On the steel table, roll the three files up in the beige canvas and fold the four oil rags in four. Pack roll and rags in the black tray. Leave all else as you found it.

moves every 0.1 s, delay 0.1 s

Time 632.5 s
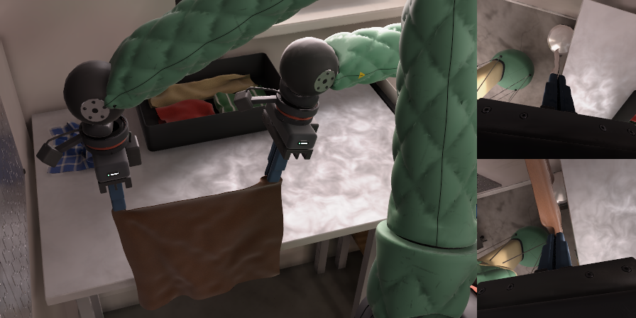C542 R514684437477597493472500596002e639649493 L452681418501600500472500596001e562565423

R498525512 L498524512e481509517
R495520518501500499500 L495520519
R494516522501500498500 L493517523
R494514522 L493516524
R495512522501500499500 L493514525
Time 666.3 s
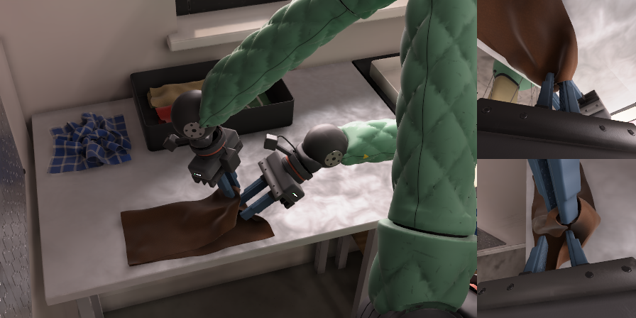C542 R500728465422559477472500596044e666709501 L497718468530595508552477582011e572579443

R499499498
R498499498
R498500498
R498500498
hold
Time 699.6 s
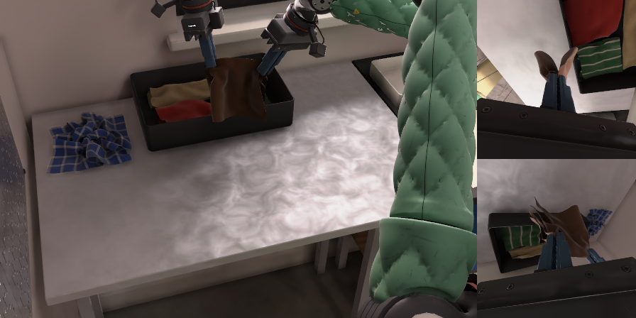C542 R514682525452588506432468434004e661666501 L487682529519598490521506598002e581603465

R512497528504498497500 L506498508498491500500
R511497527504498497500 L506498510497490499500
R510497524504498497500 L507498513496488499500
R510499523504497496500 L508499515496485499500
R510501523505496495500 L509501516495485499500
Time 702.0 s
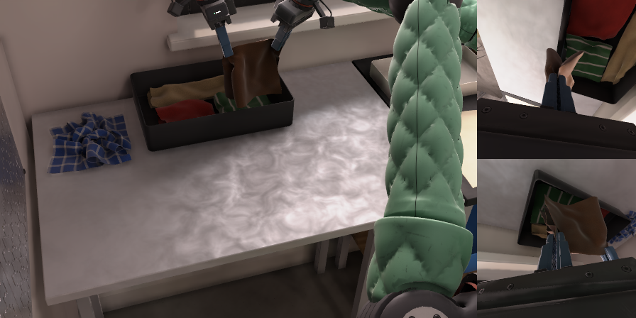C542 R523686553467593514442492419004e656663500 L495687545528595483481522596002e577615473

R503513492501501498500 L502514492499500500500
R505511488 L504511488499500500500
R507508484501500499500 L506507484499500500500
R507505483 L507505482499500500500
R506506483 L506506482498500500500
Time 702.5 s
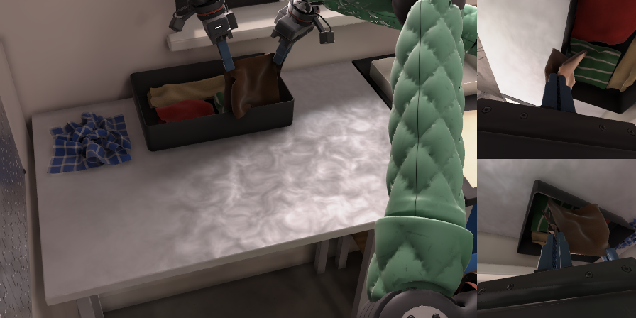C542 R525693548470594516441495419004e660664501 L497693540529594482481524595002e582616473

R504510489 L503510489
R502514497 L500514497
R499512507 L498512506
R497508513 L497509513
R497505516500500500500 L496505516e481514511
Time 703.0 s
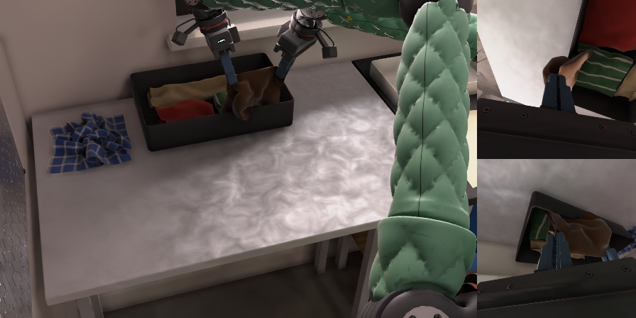C542 R525699546470594516441495419004e660668501 L497699538529594480481526595002e581619475

R497505515 L496504515
R497507513 L496506514501500501500
R497509513 L497509513502500501500
R498511513 L497510512
R498511512 L497511512503500501500
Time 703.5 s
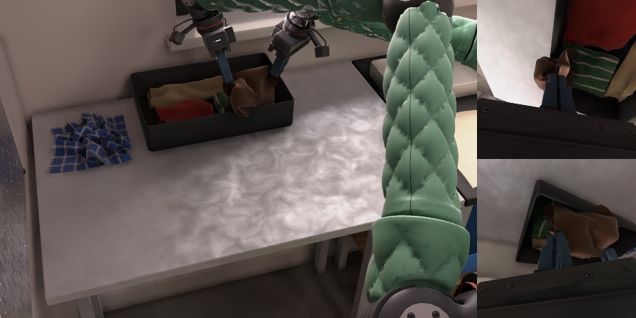C542 R522704555470594515441494419004e656671501 L495704546529594481481525595002e576623478

R497511512 L497512512504500501500
R497510511 L497511511504500501500
R498510510 L497510510504500502500
R499508508 L498508508504500502500
R500506506 L499505506503500501500
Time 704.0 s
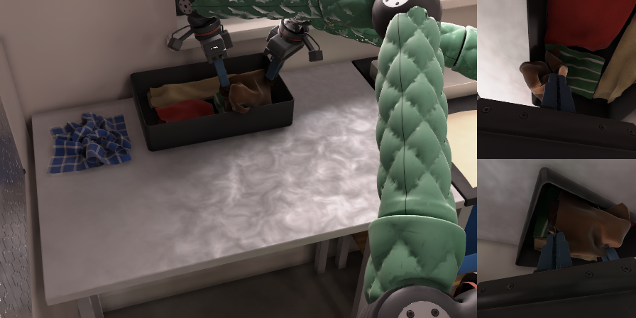C542 R520711561470594515441494419004e652674500 L492711553527595487481518596002e574627480

R500503503 L499503503502500501500
R500501501 L500501501
R501499500
hold
hold
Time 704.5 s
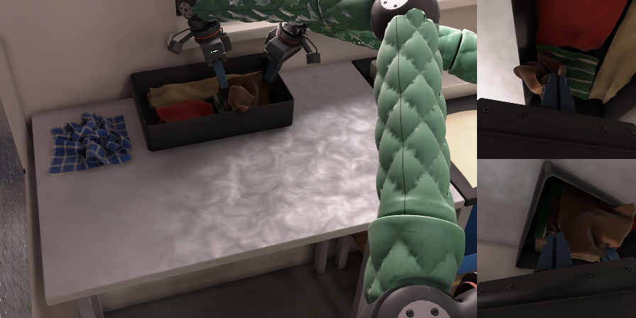C542 R520713563470594516441494419004e651675500 L492713555526596489480516597002e573628481

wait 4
R501499502501500500500 L500500502503499501500
R500501506502500500500 L499502505506499502500
R498504510504501500500 L498503509508499504500
R497506512505501500500 L497504512509499504500e495508504
R497506513505501499500 L497506513511499504500e495507504
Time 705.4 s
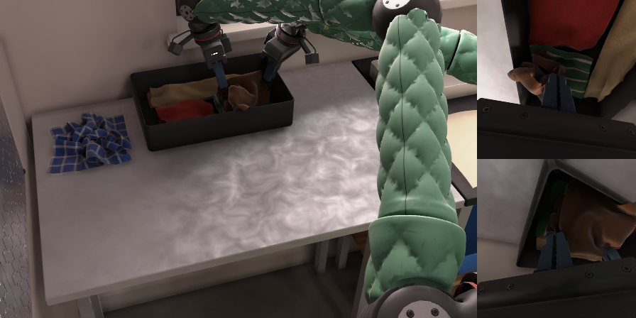C542 R519715566470593519441497420004e649676500 L491715558523597498479507597002e575627480

R497505513504500499500 L496506512511499504500e496508504
R498504512505500500500 L497505512511498505500e498508504
R498505511505501501500 L497505512511499505500
R498504511506501501500 L497505512512499504500
R498504511506500500500 L497505511512500504500
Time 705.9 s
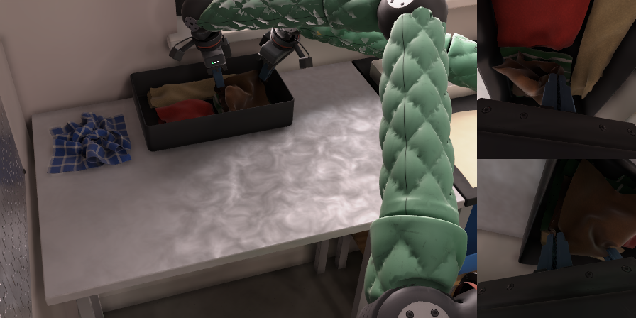C542 R517719573470592526440504420004e645677499 L489719565516597518477486596002e577626479

R497505511506500500500 L497505511512500504500
R497505511506501501500 L497504511511500504500
R498505510506501501500 L497504510510500503500
R499503508505501501500 L499503508509500502500
R500502506504501500500 L499502506507500502500
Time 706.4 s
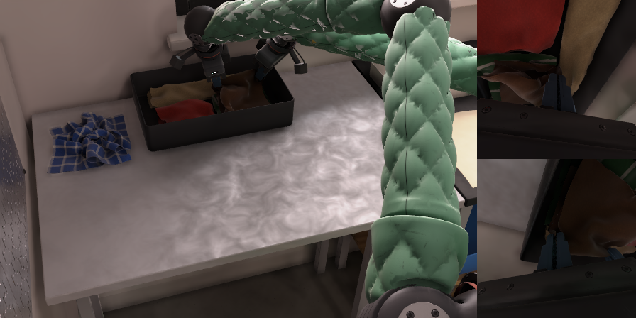C542 R515723580470588536439512421004e643678498 L487723572511592537479466592002e577626479

R500501504503500500500 L499500503505500502500
L500499501
R501498499501500500500
hold
hold
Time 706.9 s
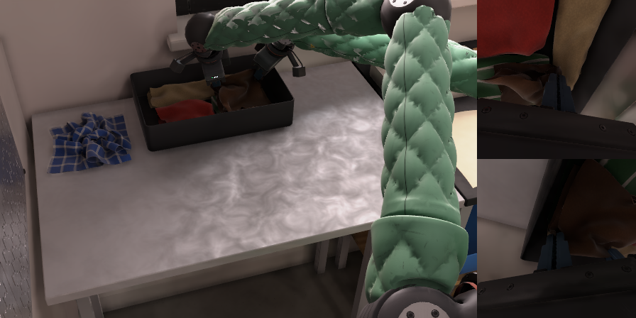C542 R514723581470587539439514422004e642678498 L486724573509590542479460589002e577625479

hold
R500501502502501499500 L500501502503499502500
R499504505503502498500 L499504505506499504500
R499505506503502498500 L499506507508499505500
R500504506503502498500 L499504506508499504500
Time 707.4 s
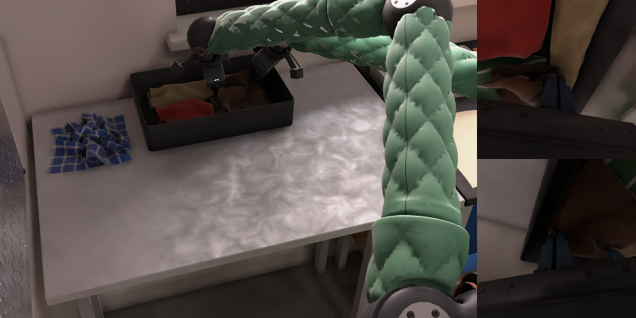C542 R513725583473586542438518424004e640678498 L486726575505587548480453586002e578626479

R501502503503501499500 L501502503505499503500
hold
hold
hold
hold
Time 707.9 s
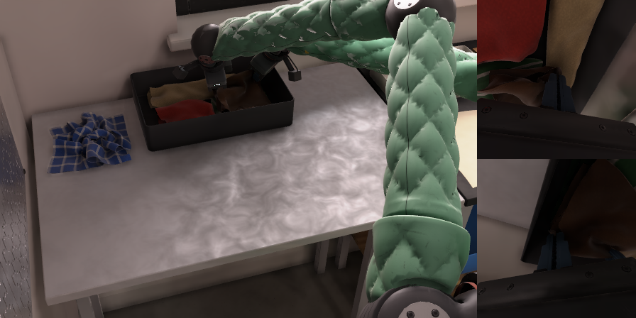C542 R513726585474586544438520425004e639678497 L486727576502585552481449584002e580627479

hold
R501498499500500500512 L501498499500500500514
hold
hold
hold
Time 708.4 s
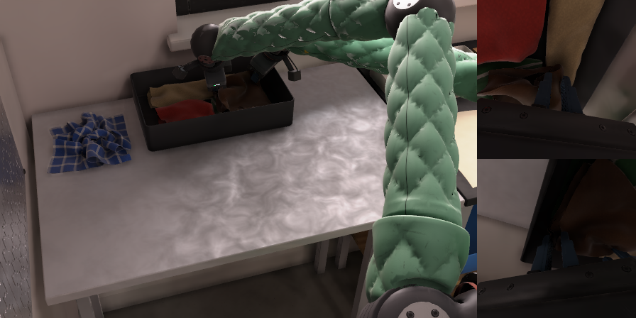C542 R513726585474586544438520424016e639678497 L486727576502585552481449584016e579627479

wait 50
R501494499501500501500 L500493499501501500500
R501489500502499502500 L500489500502501500500
R502484500503499503500 L500484500504500500500
R503481500504499503500 L500481499504500500500e491497500
R504480499503499503500 L500480498503501500500
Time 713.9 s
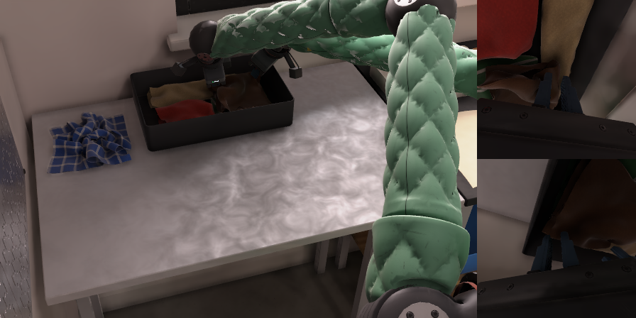C542 R514721585470583547438521425016e642676498 L485722577503583556481446582016e579623477

R503480497 L500480497
R502484497500499501500 L501484496500501499500
R502486497500499501500 L501486496
R502488497 L501488497
R502490498 L501490498501500500500
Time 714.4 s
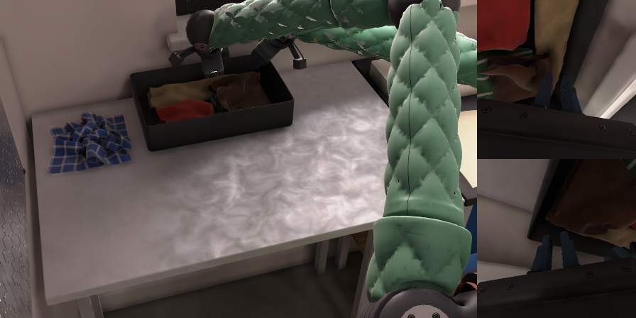C542 R514714584468582548438520424016e645673499 L485714576504583556482445582016e579619475

R502494498
hold
hold
hold
R505489494498499501517 L501489493498502500540
R509480488495498501500 L501480486496504500540
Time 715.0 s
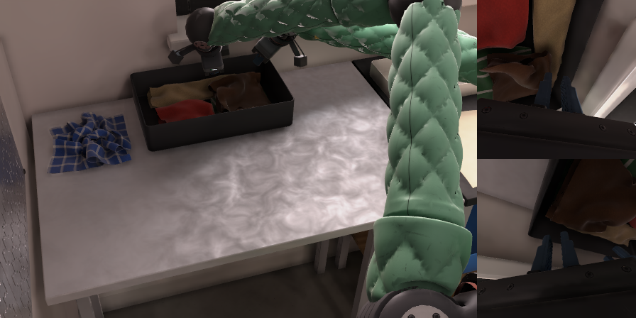C542 R514713584468582547439520424016e646672499 L485713575505582557482445582016e579617474

R514471481492499501500 L500471480494507501540
R516469474489500501500e506498502 L497468475492509502540
R520472472487504500500e510499501 L489471472492511503540
R521480471487508500500 L484481472492513504521
R519488475489510500500 L478490473492514505500
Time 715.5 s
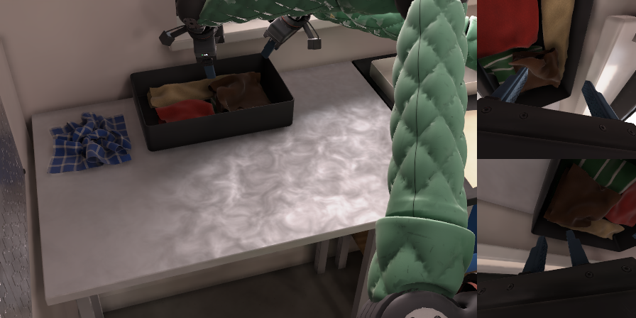C542 R522699572467588533436506423033e655667500 L482700564509589545497455589100e577611471

R517493479490510499500 L477494474492514506500
R515496482492509499500 L477496475492514506500e477506506
R514496484493508500500 L476495474492514506500
R513496484494507500500 L476495473492513506500
R513496484493508499500 L477496474493513506500
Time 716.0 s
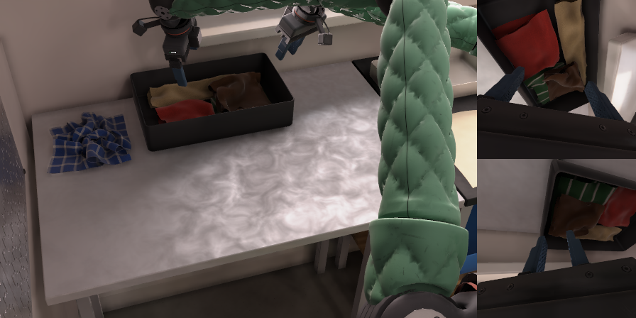C542 R530697563472593525424495435033e662665501 L468697550509595529525470592100e569610471

R516496479492511499500 L476497475493514506500
R518497475491513499500 L476499476494514505500
R518499471491514499500 L477501478495513504500
R517500470491515499500 L476503479495513504500
R514502469492515499500 L475506480496514504500
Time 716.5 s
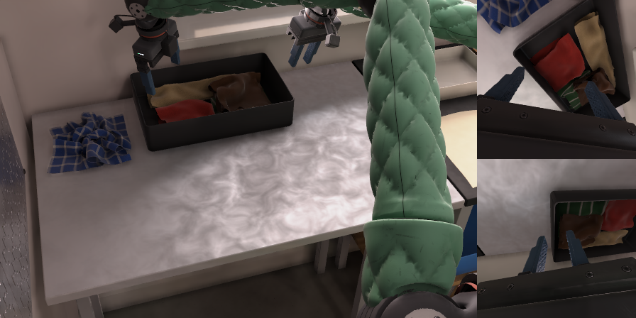C542 R538696551478596516412488455033e670664502 L455698538506599516550483585100e561610472

R512504469493515499500 L473509480496515503500e470509506
R510505471495514499500 L471511479497516503500
R509505473495512498500 L470512479497516503500
R509505474495512498500 L471513479497516502500
R509504474496512499500 L470513479497517502500
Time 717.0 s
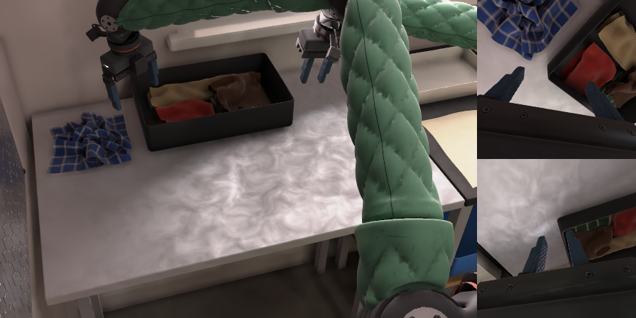C542 R543699535484598511403486480033e675665502 L439704527504600508573492568100e547611472

R509504474496512499500 L470513479497517503500
R509505473495513499500 L471512479497516503500
R508506470495514498500 L475512482497514502500
R508508466495515498500 L477515483497513502500
R506509463495516497500 L481518486498511502500
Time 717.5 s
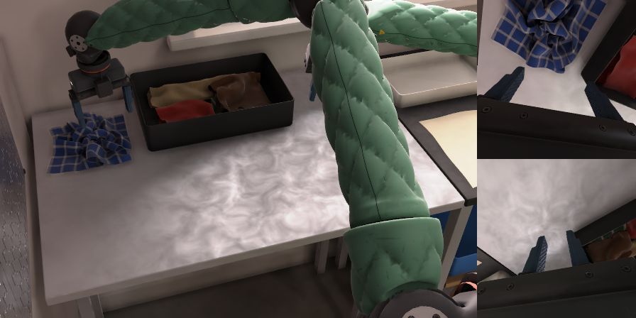C542 R547703521488599507401488506033e678665502 L424712518502600501590498544100e534615472

R504511462495517497500 L484520488499509502500e477517504
R500513461496516496500 L489520492500507501500
R498514461497516496500 L493519494500505500500
R496513463497514496500 L496517496500504500500
R497510469498512497500 L498512496
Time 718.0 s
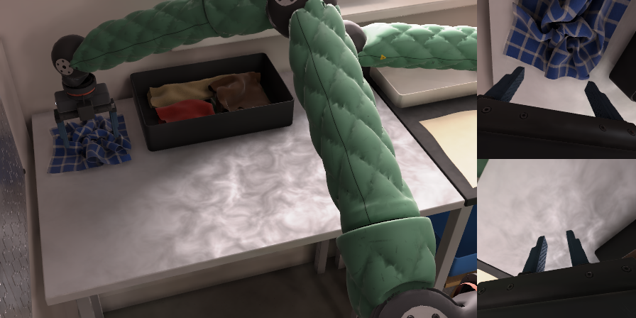C542 R547710501496600502407495536033e674667502 L416724513501600499595500531100e526619472

R499507477498509497500 L499508497500502501500
R500505483499507498500 L500505498
R500502491 L500502499
hold
L501498499
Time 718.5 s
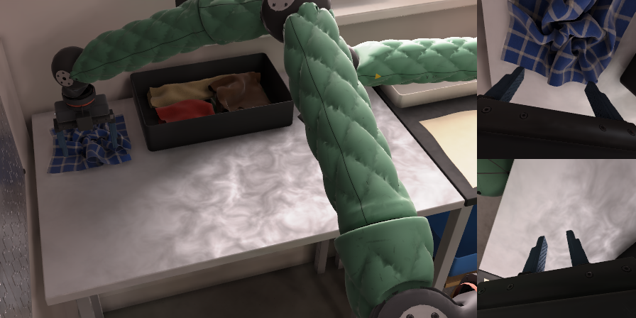C542 R546714492500600501412500548033e672667502 L415728512500600499596500528100e525620473

hold
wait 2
L501500498500500500493
L500504496
L499507495
L499509495501500500495
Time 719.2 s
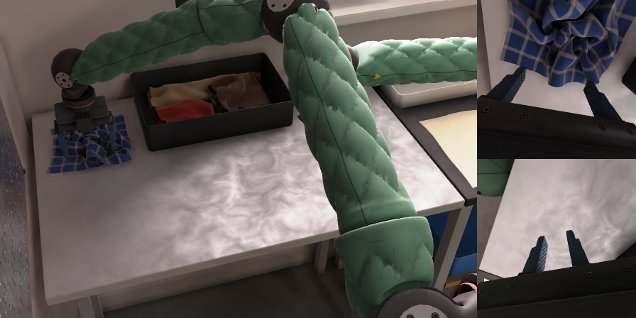C542 R546714492500600500412500547033e671667502 L415730511500600499596500528093e524621473

L499510496
L500510497500500500500
L501510498
L501508499
L501505498
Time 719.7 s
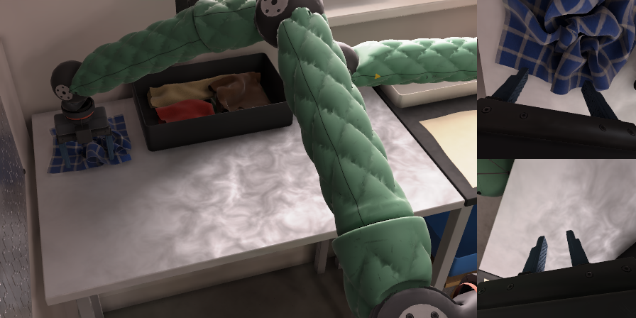C542 R546714492500600500412500547033e672667502 L414736511500600500596500528088e523624474

L501503498
hold
L501499499
hold
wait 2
L501499499
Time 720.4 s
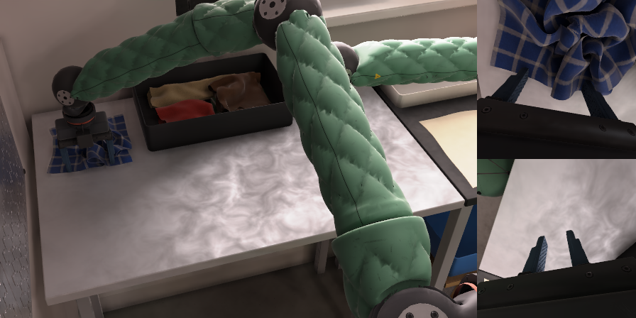C542 R546714492500600500412500547033e672667502 L414738510500600500596500528088e522624474

L501500499
L501500499
L501500499
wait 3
L503500495
L505500488
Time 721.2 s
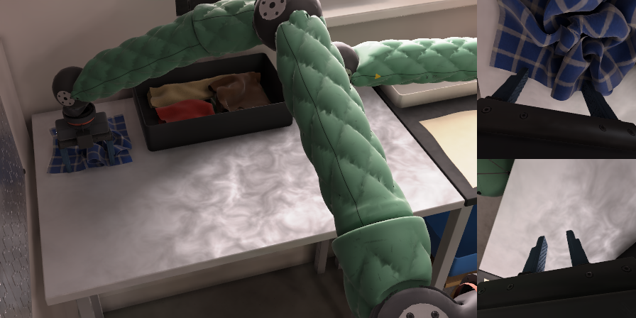C542 R546714492500600500412500547033e671667502 L414739510500600500596500528088e522624474

L509500478
R501498498 L512500470
L514499466
L514499464
L515500464
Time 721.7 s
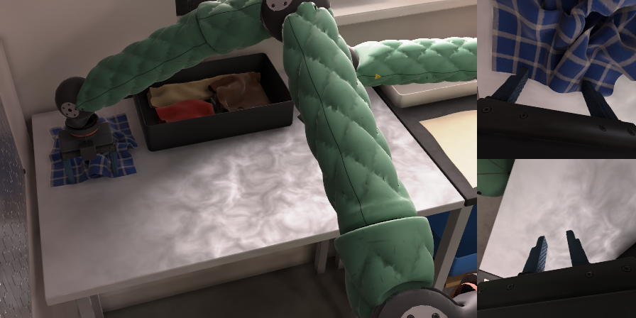C542 R546714492500600500412500547033e671667502 L419739497500600500596500528088e526617471

L514500464
L515499464
L516500465
L518500466500500500500
L521499468
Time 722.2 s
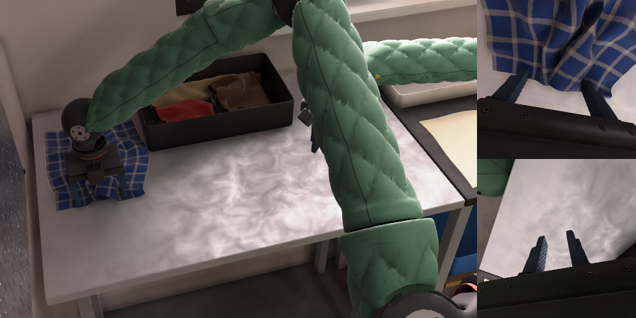C542 R546714492500600500412500547033e671667502 L427739479500600500596500528088e529607466

L524499471
L528500473
L530499476
L531499478
L533500479
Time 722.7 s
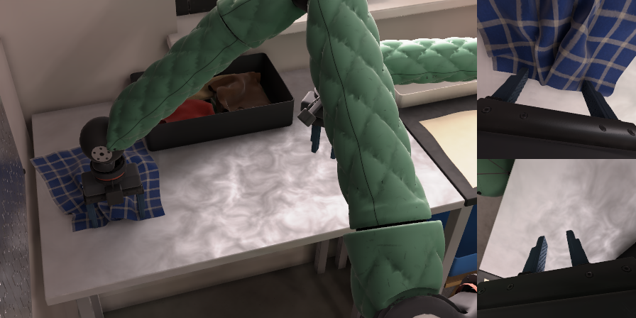C542 R546714492500600500412500547033e671667502 L440739465500600500596500528088e537599462

L533500481
L535500484
L536500489
L537500494
L538500498
